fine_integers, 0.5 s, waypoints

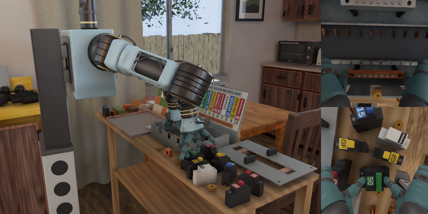R 354 -260 63, 8 -24 -97, -95 -31 0, 112, tips 19 -92 115, 19 92 115, -19 27 131, -19 -27 131. L 408 -16 38, 13 2 -99, 14 -99 0, 112, tips 19 92 115, 19 -92 115, -19 -69 130, -19 75 126. Base. Camera -147 -1078 497, 39 88 -26, 91 -41 -2
35419,-26022,6276,24033,-17500,3150,11170,1854,-9187,11518,1857,9228,11517,-1857,2703,13131,-1857,-2722,13124,40788,-1567,3819,-31185,-2117,-2127,11170,1858,9214,11523,1857,-9203,11513,-1857,-6886,12984,-1857,7508,12574,0,0,0

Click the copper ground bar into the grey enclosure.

35509,-26034,6285,24032,-17503,3145,11170,1854,-9193,11456,1857,9164,11517,-1857,910,12631,-1857,-944,12628,40783,-1595,4376,-31172,-2128,-2216,11170,1858,9171,11486,1857,-9171,11501,-1857,-5231,13521,-1857,6152,13145,0,0,-1
